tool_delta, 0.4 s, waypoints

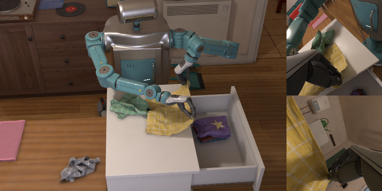R 207 1260 1336, 55 65 -53, 67 -72 -19, 0, tips 13 39 125, 21 49 125, 4 49 125. L 195 1257 1599, 30 95 6, 94 -30 18, 0, tips 15 -39 125, 21 -49 125, 4 -47 126. Base. Camera 1600, -1 65 76, 100 2 0

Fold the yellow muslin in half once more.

R525500536495500507500t502508498i499494498m500497499 L495522538495500500500t501491497i499505498m500503499
